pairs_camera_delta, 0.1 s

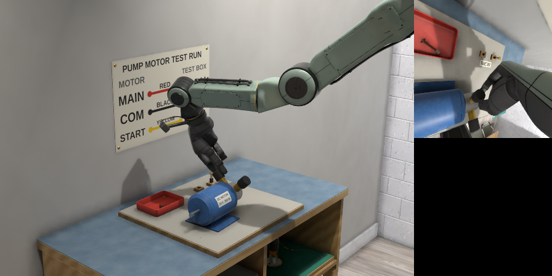R 37 100 1758, 55 81 -21, -3 26 96, 5, tips 11 40 147, 22 73 150, 8 54 84, -13 50 75. Base. Camera 751, 0 -95 -30

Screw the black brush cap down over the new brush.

position x=-3 y=+1 z=-2 rotation rx=+0.1 ry=+0.2 rz=-0.1 grip=+1 thumb thumb_x=+8 thumb_y=-5 thumb_z=+0 index index_x=-1 index_y=+2 index_z=+0 middle middle_x=+0 middle_y=+0 middle_z=-1 ring ring_x=+0 ring_y=+0 ring_z=+0 | base forward=+0 left=+0 turn_left=+0.0
